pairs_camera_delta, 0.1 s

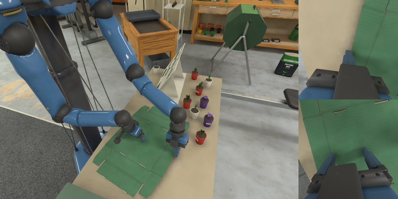R -70 199 928, 21 51 83, 85 33 -41, 89. L 135 266 828, 5 88 46, -85 -21 48, 0. Base. Camera 1573, -3 -76 -65

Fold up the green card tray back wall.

R: position x=+0 y=+8 z=+7 rotation rx=-0.2 ry=-0.1 rz=+0.2 grip=+1 | L: position x=-10 y=-12 z=-4 rotation rx=+0.7 ry=-0.6 rz=+0.7 grip=+1 | base forward=+0 left=+0 turn_left=+0.0
